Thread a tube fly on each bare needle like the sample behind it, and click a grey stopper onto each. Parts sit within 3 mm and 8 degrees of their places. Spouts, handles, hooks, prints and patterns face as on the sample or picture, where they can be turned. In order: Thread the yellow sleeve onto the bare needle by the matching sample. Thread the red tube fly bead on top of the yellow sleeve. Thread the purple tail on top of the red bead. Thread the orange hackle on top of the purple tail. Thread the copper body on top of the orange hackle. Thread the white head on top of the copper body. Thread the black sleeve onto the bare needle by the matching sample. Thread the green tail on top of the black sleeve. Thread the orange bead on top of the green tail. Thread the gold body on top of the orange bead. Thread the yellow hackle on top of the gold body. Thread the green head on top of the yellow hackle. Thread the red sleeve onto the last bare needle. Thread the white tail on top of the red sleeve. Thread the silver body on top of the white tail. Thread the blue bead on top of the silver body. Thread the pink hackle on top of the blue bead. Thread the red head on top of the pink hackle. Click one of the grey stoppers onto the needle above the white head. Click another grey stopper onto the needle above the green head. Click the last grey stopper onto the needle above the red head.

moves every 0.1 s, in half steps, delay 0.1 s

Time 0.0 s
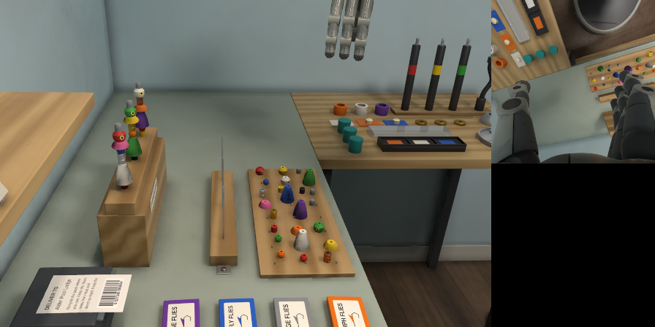C527 R560559521500600500470500405152t500408676i530590678m500590678r470590678e618459447

hold
Ri500503499r500503499
Ri500513494r500513494
Ri500521490r500521490
Ri500528482r500528482
Ri500521485r500521485
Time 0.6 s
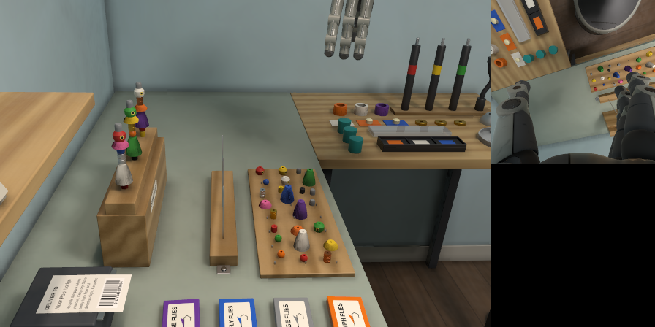C527 R560559521500600500470500405152t500408676i530611668m500590678r470611668e618459447

Ri500512490r500512490
hold
Ri500508494r500508494
Ri500507494r500507494
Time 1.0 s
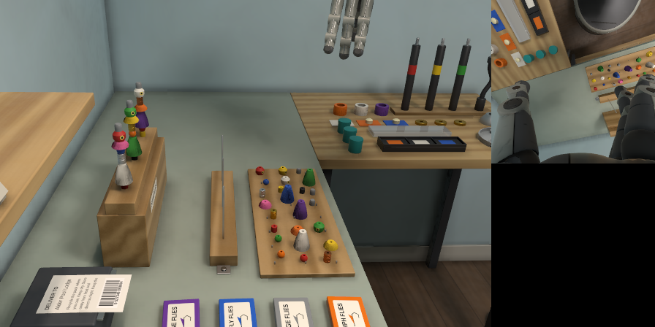C527 R560559521500600500470500405152t500407676i530619662m500590678r470619662e618459447

R495500491i500505496r500505496
R487500477i500503497r500503497
R473502456501498502500
R460506432502494508500i500502498r500502498
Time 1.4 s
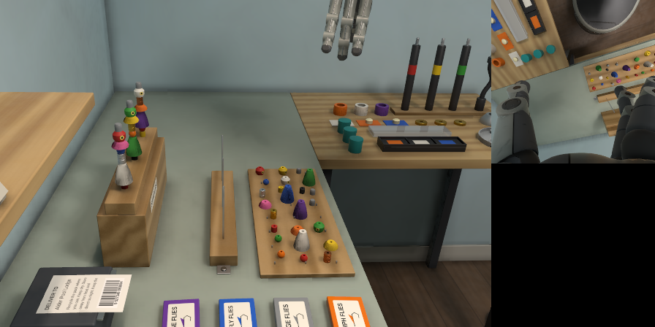C527 R555559513498600500471500404152t500407676i530622660m500590678r470622660e618459444

R452510420501490512500
R447512417501488516500
R443518418501486518500
R444522420502484520500
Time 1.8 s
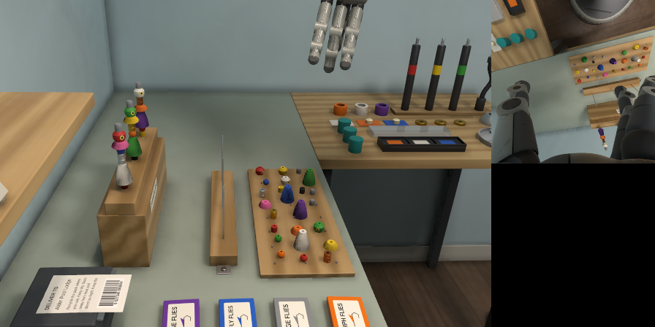C527 R543563495486599501481498402152t500407676i530623659m500590678r470623659e622457437

R444524422502482522500
R444528427502482522500
R442532427502482522500
R440534428502482522500
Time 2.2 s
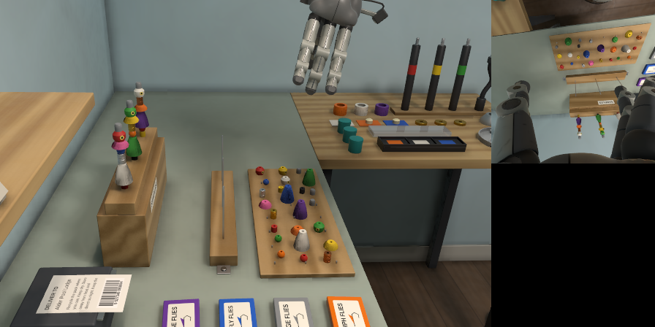C527 R531569480472596500493498400152t500407676i530623659m500590678r470623659e624456433

R438536430502484520500
R439540434501486518500
R443538437501488516500
R447534446501492510500
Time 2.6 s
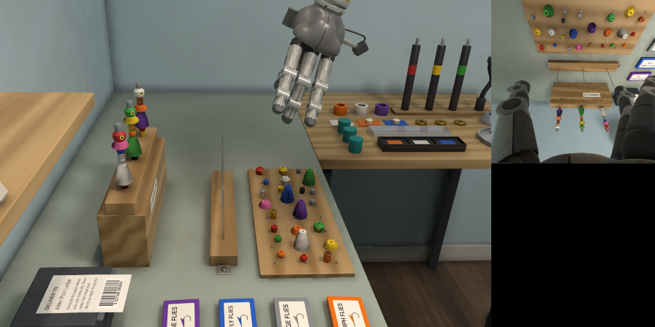C527 R518577465460592498504500400152t500407676i530623659m500590678r470623659e619457434

R462526461502496506500
R474518476
R488508487499500502500
R495502495
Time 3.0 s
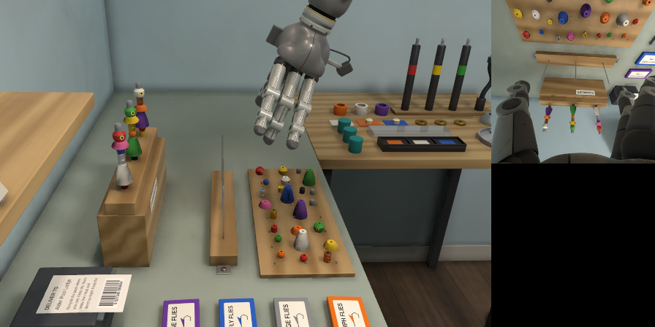C527 R511581459458591498505500400152t500407676i530623659m500590678r470623659e615458435

hold
hold
R506508498500500494500t500505500i500502498m500495500r500502498
R511518495500500485500t500512500m500488500
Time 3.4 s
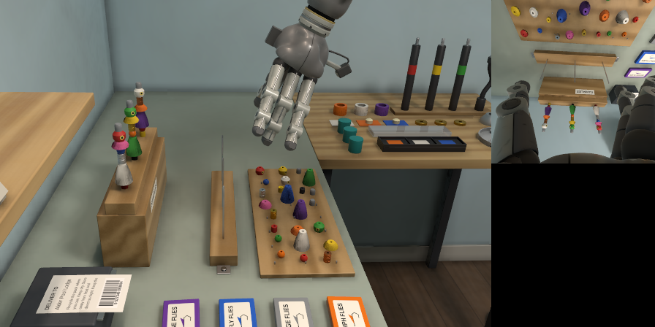C527 R512582459459591498505500400152t500408676i530623659m500589678r470623659e614458436

R514528492501500468500
R519536493504500455500t500510499i500502498m500490499r500502498
R519536494504500455500t500508499m500490499
R517532495503500460500t500507500m500489500
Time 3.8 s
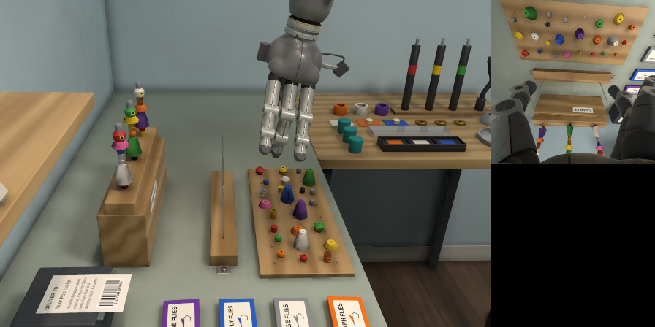C527 R516589457486599499506500400130t500422676i530622660m500575678r470622660e603462438

R515524496502500472500t500507500m500488500
R510516497502500485500t500507500m500487500
R506506498t500507500m500488500
R502502499t500507500m500488500
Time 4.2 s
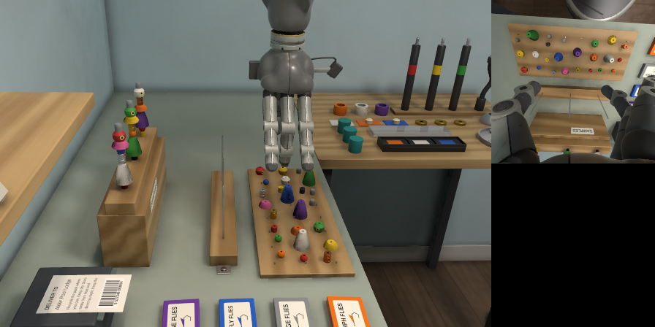C527 R519593456500600500506500400105t500430676i530622660m500558678r470622660e596465438

Rt500508499m500488500
R500500500t500509499m500488497
Rt500509500m500488492
Rt500510500m500488487
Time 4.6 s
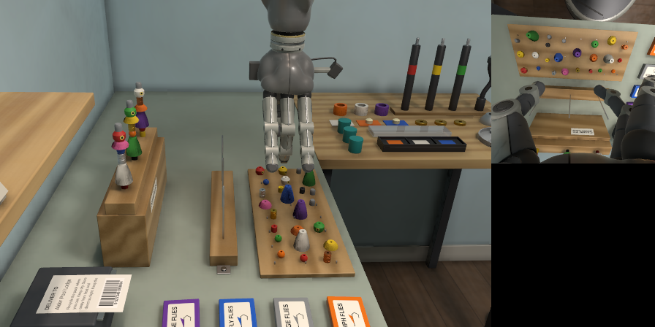C527 R519593456500600500506500400081t500439676i530622660m500543673r470622660e596465438

Rt500510500m500487485
Rt500510500m500489489
Rt500509498m500490494
Rt500512490m500491498
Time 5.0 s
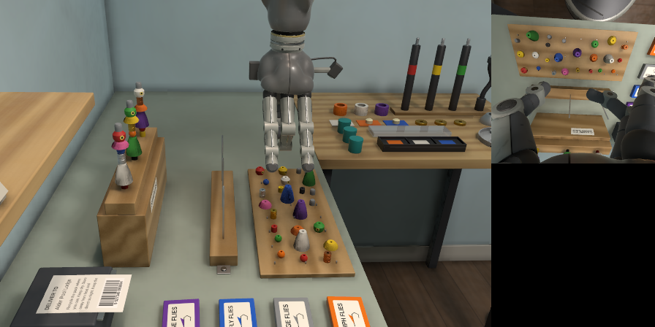C527 R519593456500600500506500400059t500448676i530622660m500531660r470622660e596465438

Rt500512487m500488500
Rt500512484m500495500
Rt500511489m500495500
Rt500509494m500497500
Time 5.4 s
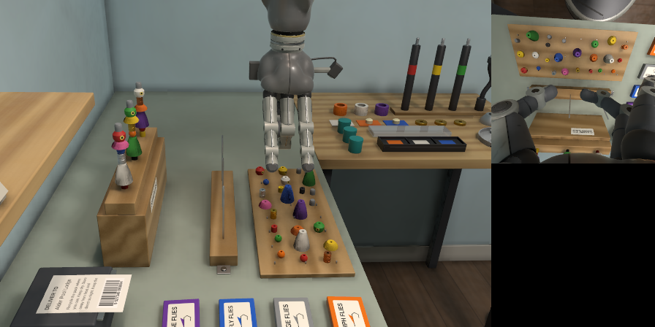C527 R519593456500600500506500400033t500465658i530622660m500522660r470622660e596465438

Rt500507498
Rt500506500
Rt500505501m500499500
Rt500506501
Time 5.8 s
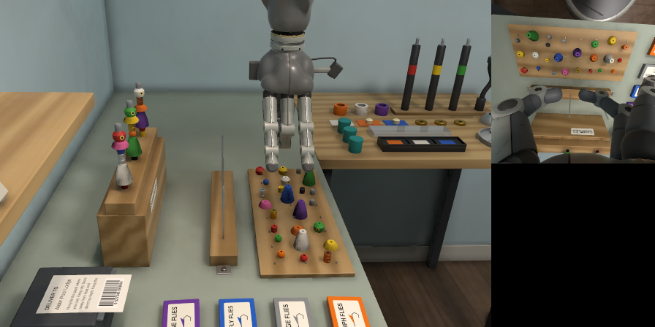C527 R519593456500600500506500400024t500472658i530622660m500519660r470622660e596465438

Rt500505500
Rt500505500
Rt500502500
R502500506t500503498i500502498m500493497r500502498
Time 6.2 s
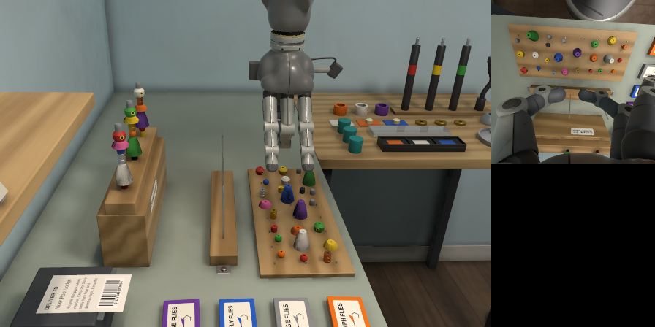C527 R519593456500600500506500400019t500476658i530622660m500519660r470622660e596465438

R503500518t500504500i500503497m500499500r500503497
R504500528500508500500t500506497i500501499m500491496r500501499
R506502527500528500500t500501500i500504497m500502501r500504497
R505504526500548500500t500501500i500505496r500505496
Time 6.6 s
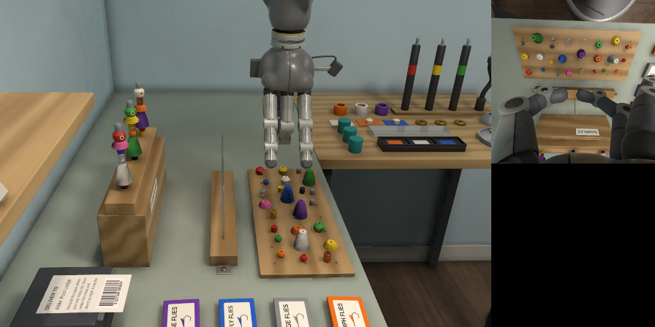C527 R520593462500600500496500400009t500480657i530621661m500513658r470621661e596465440

R505506524500570500500i500504496r500504496
R505508526500586500500t500500501
R505510524500590500500i500501499r500501499
R504510520500590500500i500504496r500504496
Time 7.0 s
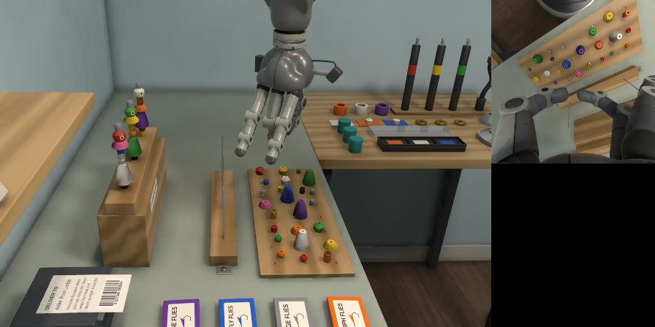C527 R521595467500600500432500427014t500480658i530622660m500517660r470622660e594466439

R503510518501592502500
R502510516501592502500i500503497r500504497
R502510514500592500500i500503497
R502512514500592500500r500502498
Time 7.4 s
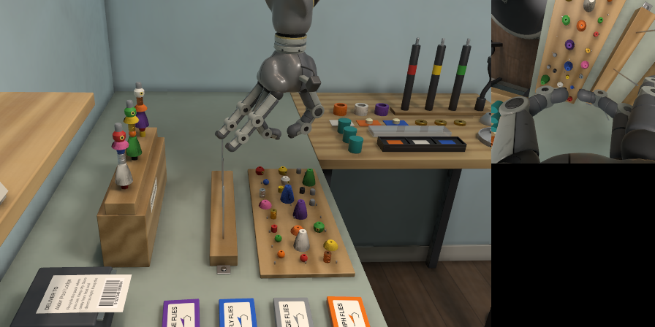C527 R521598471500600500401500490014t500480658i530622659m500517660r470625657e591467437

R501512512500592500500
R503512512500592500500i500504496
R503512512500592500500
R501514510500592500500
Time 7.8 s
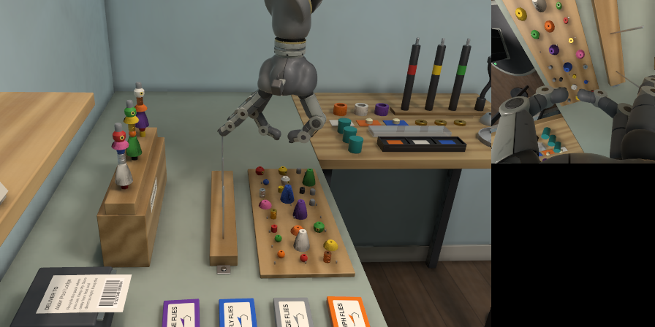C527 R522600473500600500414500551014t500480658i530622659m500517660r470625656e588469434

R500512508500592500500e479510477
R502514508500592500500e478510473
R502514508501592502500
R500514508502592499500
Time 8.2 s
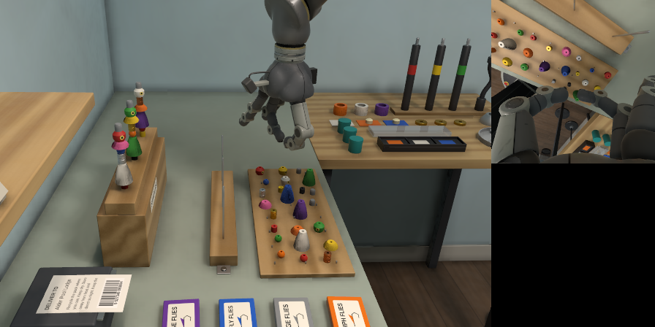C527 R522604475500600500477500597014t500480658i530622659m500517660r470625656e583471429

R502516508500592500500
R500518506500592500500
R502516506500592500500
R502516506502592499500
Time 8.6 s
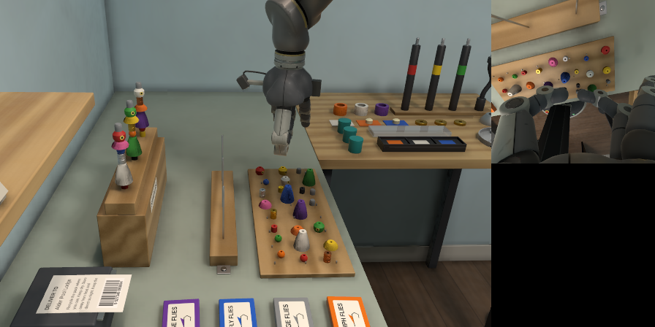C527 R522607477500600500548500588014t500480658i530622659m500517660r470625657e577475424

R501518504502590499500
R501520504500590500500
R502520506501592502500
R502520506501592502500
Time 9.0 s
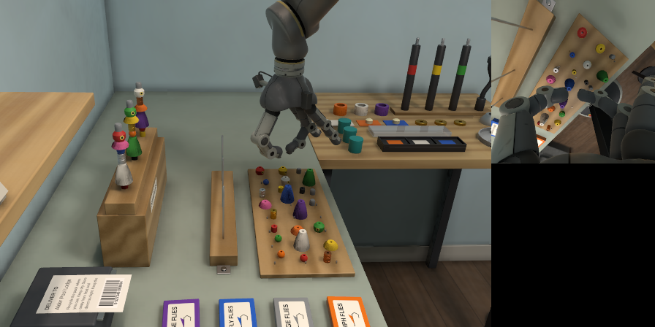C527 R523611478500600500590500543014t500480658i530622659m500517660r470625657e571480417

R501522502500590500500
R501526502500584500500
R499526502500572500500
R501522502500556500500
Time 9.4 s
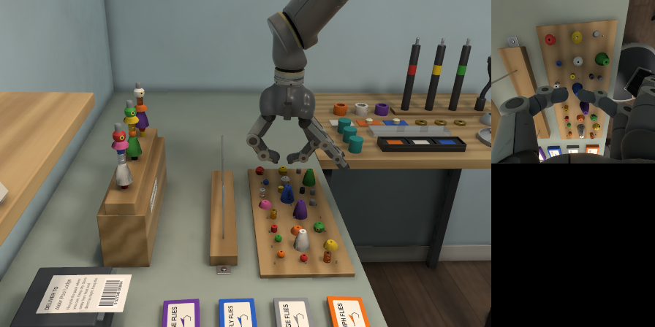C527 R523616478500600500598500480014t500480658i530622659m500517660r470625657e564488411

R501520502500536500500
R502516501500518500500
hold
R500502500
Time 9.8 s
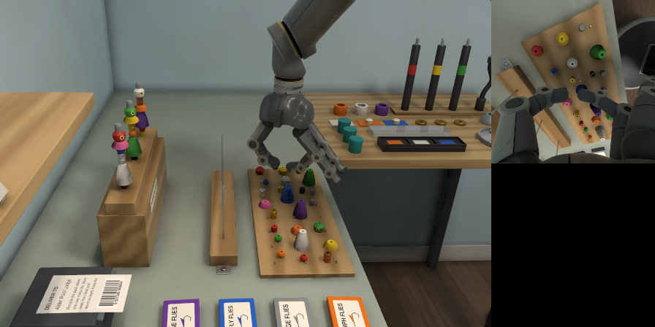C527 R523620479500600500593500463014t500480658i530622659m500517660r470625657e561492409

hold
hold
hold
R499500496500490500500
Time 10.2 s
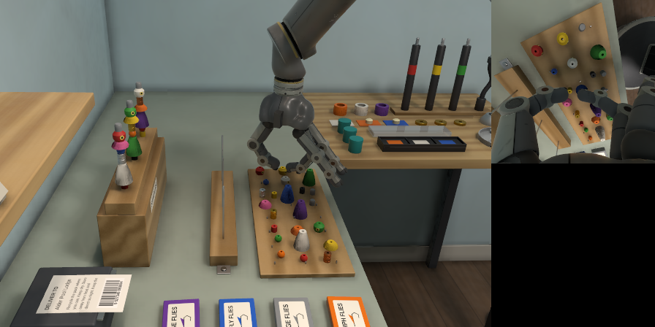C527 R523620479500600500593500464014t500480658i530622659m500517660r470625657e561492409

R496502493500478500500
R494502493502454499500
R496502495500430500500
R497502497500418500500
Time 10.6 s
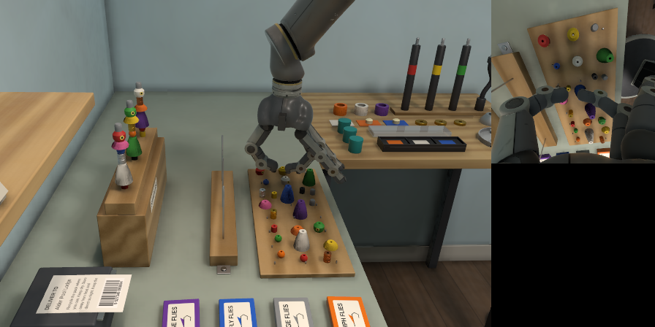C527 R522620477500600500600500505014t500480658i530622659m500517660r470625657e563489412

R497502497500416500500
R496500495500416500500
R497500497500414500500
R497500497500414500500
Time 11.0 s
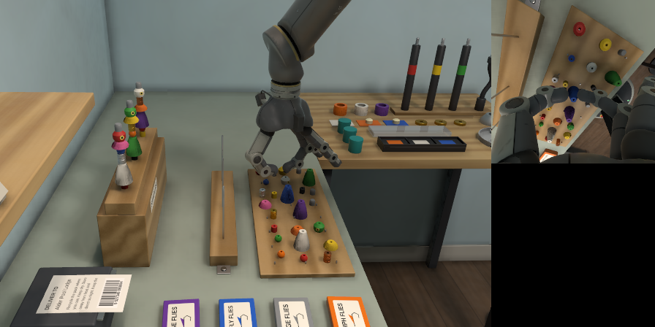C527 R521621476500600500580500560014t500480658i530622659m500517660r470625657e567484420

R497502497500414500500
R496502495500416500500
R497500497500418500500
R497500497500422500500
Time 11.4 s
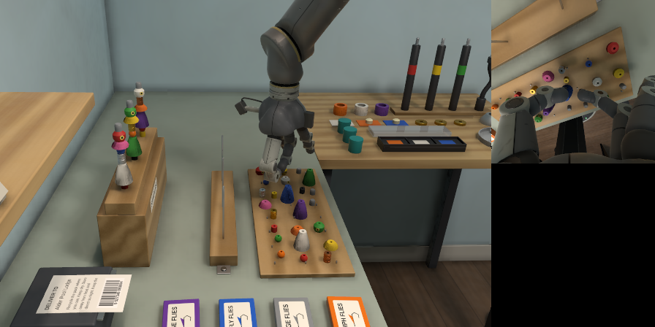C527 R520621475500600501519499598014t500480658i530622659m500517660r470625657e570481427

R497502497498430501500
R496502495498442501500
R496502495500454500500
R493504491500474500500
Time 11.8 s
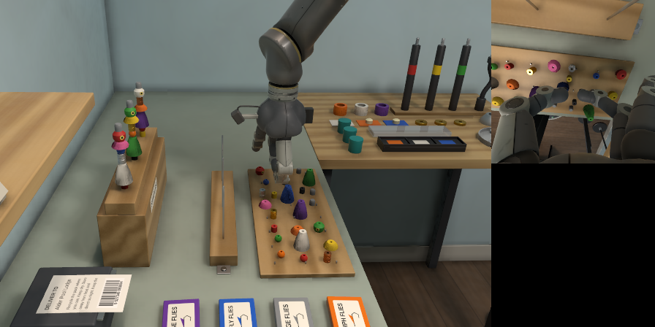C527 R519622474500600500478500597014t500480658i530622659m500517660r470625657e572480432

R492506488
R495504491
hold
hold
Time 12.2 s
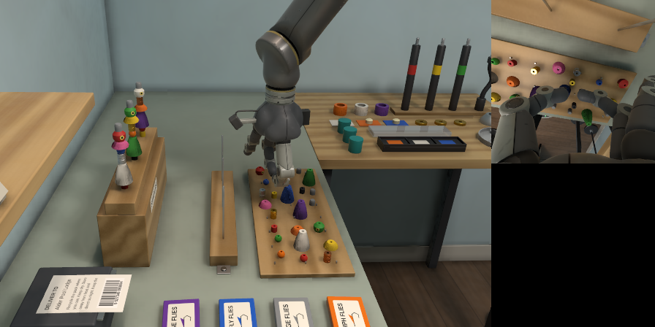C527 R518622473500600500477500597014t500480658i530622659m500517660r470625657e571480432

hold
R500510500
R500522500
R500530500
R500530500
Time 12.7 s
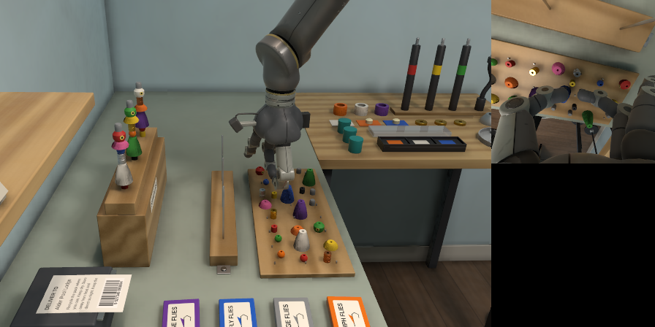C527 R518626473500600500477500597014t500480658i530622659m500517660r470625657e569482433

R502528499
R500524500
R500516500
R500508500
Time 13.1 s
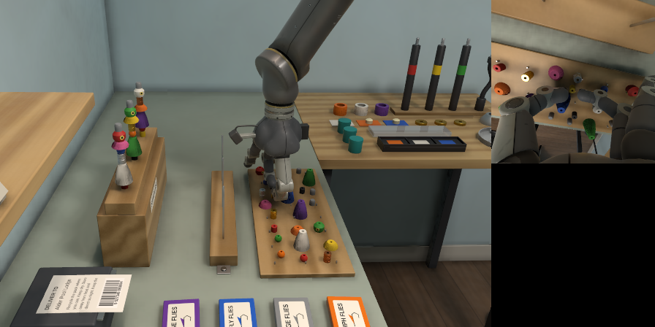C527 R518632473500600500477500597014t500480658i530622659m500517660r470625657e566485434

hold
hold
Rt500504500i500502498m500496501
Rt500505500
Rt500505500m500495500
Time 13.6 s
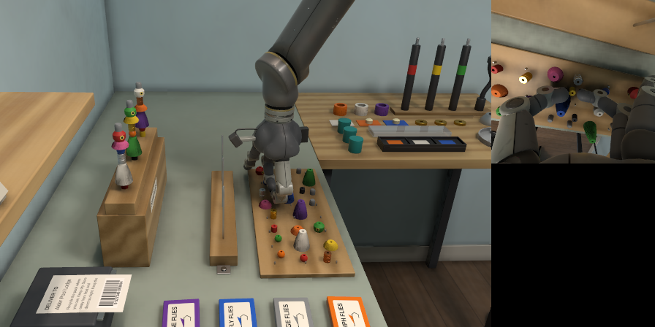C527 R518632473500600500477500597010t500482658i530621660m500515660r470625657e566485434

Rt500504500i500503497m500495500
Rt500499500m500499500
Rt500500499i500502498m500497498r500497503
R500498500i500499500r500493506
R500492500t500502499i500498501m500496498r500493506
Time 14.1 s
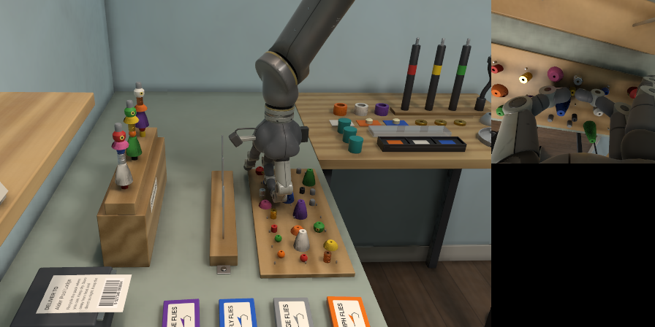C527 R518632473500600500477500597006t500483658i530620661m500513660r470624657e567485434

R500484500i500499501
R495468504500502500500i500501499r500495504
R483454507499506498500r500495504
R468440511499518498500t500502499i500501499
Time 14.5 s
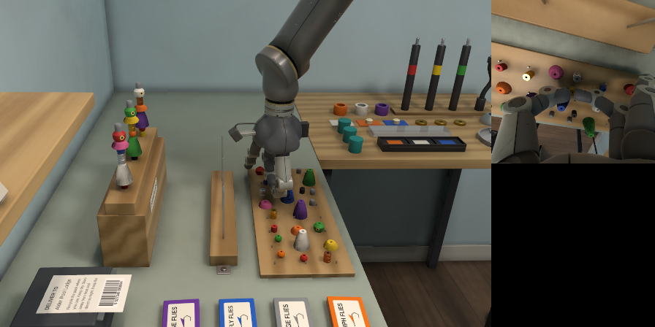C527 R517627473500600500479500598005t500484658i530616664m500512660r470617663e569482433

R453432518500534500500i500498501
R448434521500546500500i500496503
R443438520500552500500
R442440521500552500500i500496503
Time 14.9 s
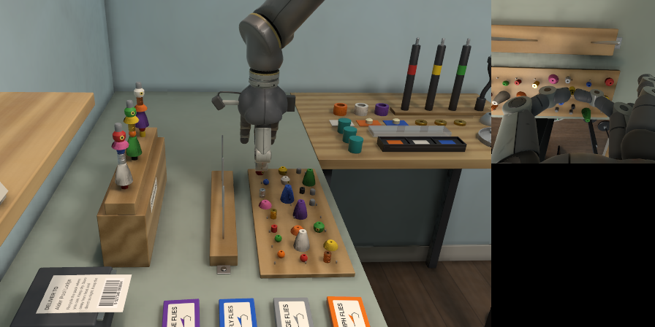C527 R505610478500600500512500599005t500484658i530614666m500512660r470614666e568483429

R440442523500550500500
R444450522500540500500
R450462521500528500500
R463478515500516500500
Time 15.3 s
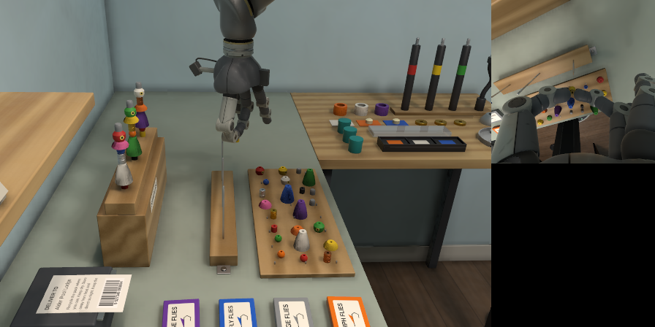C527 R493599482500600500542500591005t500484658i530611668m500512660r470614666e564487428

R476490509500506500500
R488498503
hold
R500500500
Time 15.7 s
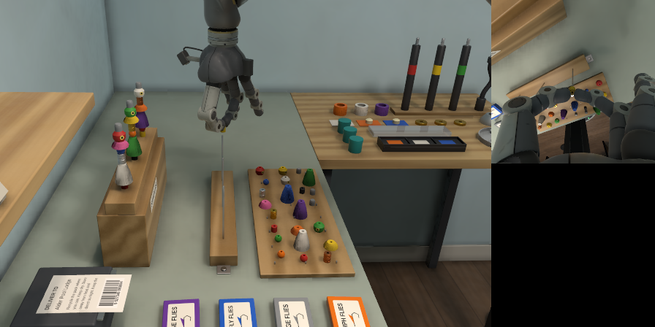C527 R490598484500600500545500589005t500484658i530611668m500512660r470614666e562490429

hold
hold
R501506502
R501512502
R501514502
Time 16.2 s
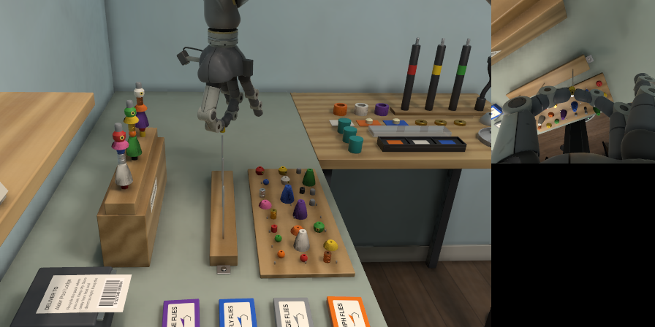C527 R490599484500600500545500589005t500484658i530611668m500512660r470614666e562490429

R500514500
R502518499
R500526500
R500542500
